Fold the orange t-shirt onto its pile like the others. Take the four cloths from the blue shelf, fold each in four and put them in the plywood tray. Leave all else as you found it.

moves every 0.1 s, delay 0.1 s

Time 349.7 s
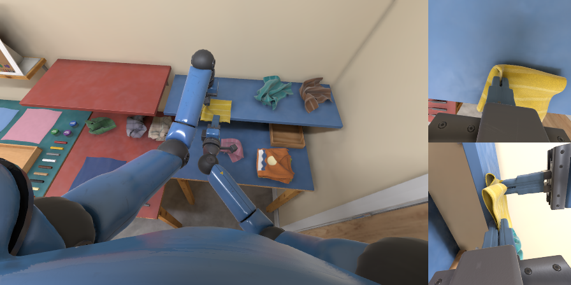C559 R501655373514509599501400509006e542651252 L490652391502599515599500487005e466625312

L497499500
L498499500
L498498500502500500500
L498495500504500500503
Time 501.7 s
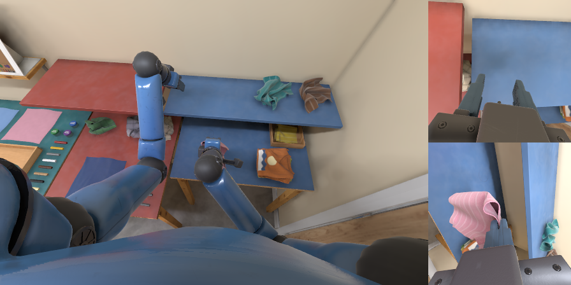C559 R499651340508566574506425566002e543652247 L459632395516582555596500472049e448636302

R503473526504501500500
R503477526504501500500
R503480526504500500500
R503482525503500499500
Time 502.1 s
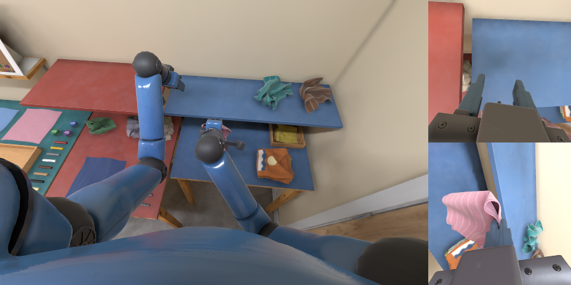C559 R500639352509562578507422562002e537650256 L459632395516582555596500472049e448636302

R503485525502500499500
R502487525502500500500
R502489526502500500500
R503492526502500500500
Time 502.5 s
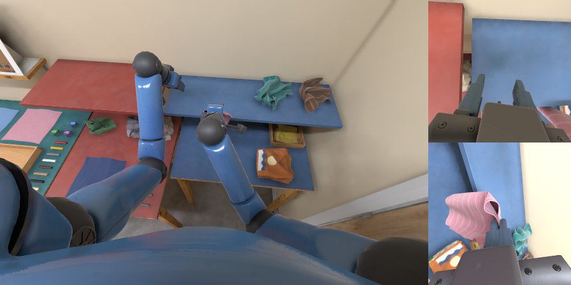C559 R501633364509559580506419559002e533647265 L459632395516582555596500472049e448636302

R503494525
R503497524
R503498524
R503499524499500500500
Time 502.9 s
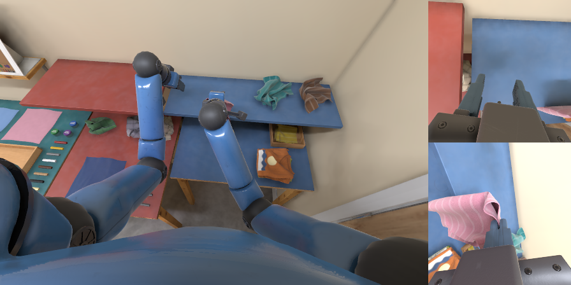C559 R503630376509558581506418558002e531642274 L459632395516582555596500472049e448636302

R502499524498500500500
R502500524
R502500523499500501500
R503499523499500501500
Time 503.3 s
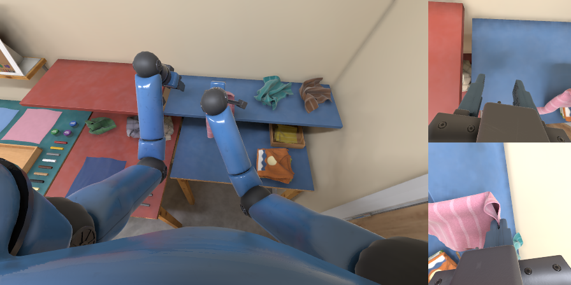C559 R504630387509560580506420559002e530638282 L459632395516582555596500472049e448636302

R503499523499500500500
R503500523499500500500
R502500523498499500500
R502499523
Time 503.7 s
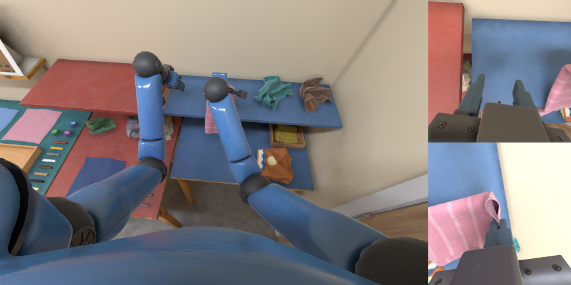C559 R505630398509561578507421561002e529632290 L459632395516582555596500472049e448636302

R502499522499500500500
R502500522499500501500
R503500522499500501500
R503499521499500500500
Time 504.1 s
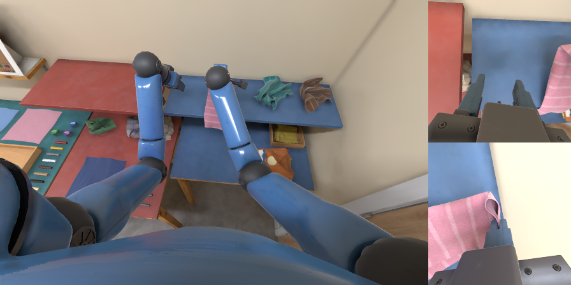C559 R506630408508563577507422563002e529626297 L459632395516582555596500472049e448636302

R502499520499500500500
R501500512499500500500
hold
R500499499
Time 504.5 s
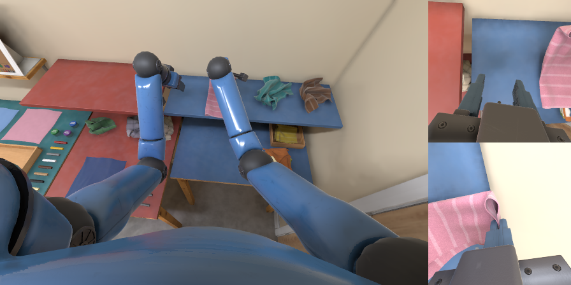C559 R507630415508564576507423564002e528622301 L459632395516582555596500472049e448636302

hold
hold
hold
hold
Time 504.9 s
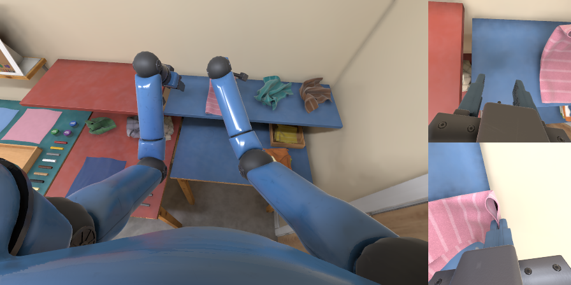C559 R507630415508564576507423564002e529622301 L459632395516582555596500472049e448636302

hold
R499503493
R499506485501501500500
R499507482
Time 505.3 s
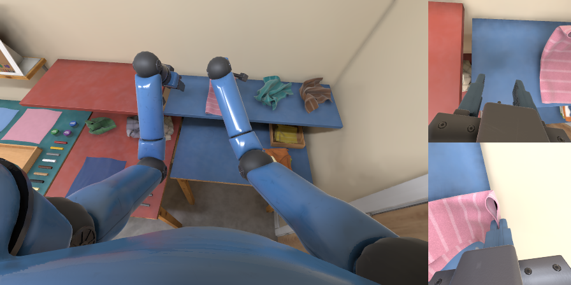C559 R507631413508564576507423564002e529625298 L459632395516582554596500472049e448636302

R499507482500501500500
R499508483500501500500
R498509483501501500500
R498509483502501500500
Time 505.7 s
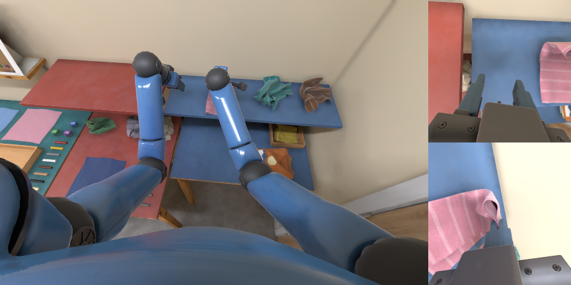C559 R506634407509563577508423563002e529629294 L459632395516582555596500472049e448636302

R499509482502501499500
R498509482503500499500
R498509482503500500500
R499509482503500500500
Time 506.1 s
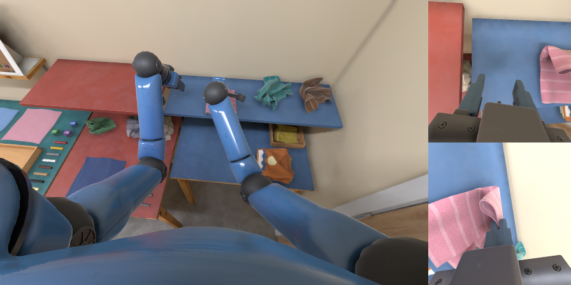C559 R505639398510560579508420560002e530635286 L459632395516582555596500472049e448636302

R498509483503500499500
R498508485503500499500
R499508486502500500500
R499508487502500500500
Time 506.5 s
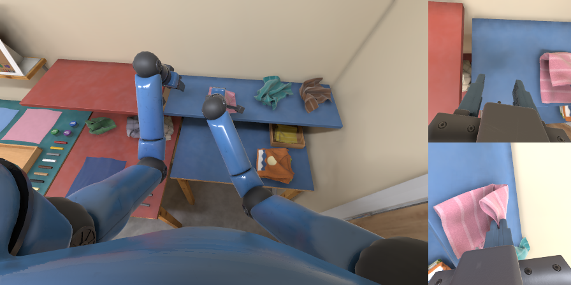C559 R505643391511557582507418556002e532641278 L459632395516582555596500472049e448636302

R499508487502500500500
R499507487502500500500
R500506489502500499500
R500504494
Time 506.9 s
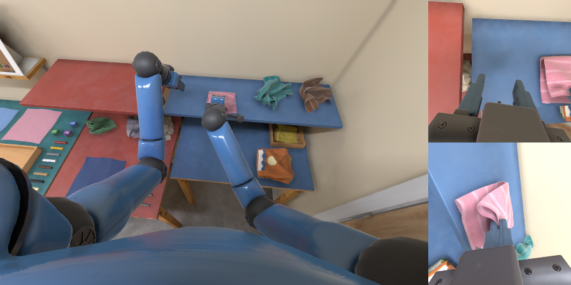C559 R504646385511554584507416553002e534645270 L459632395516582555596500472049e448636302

R499501498501500500500
hold
hold
hold
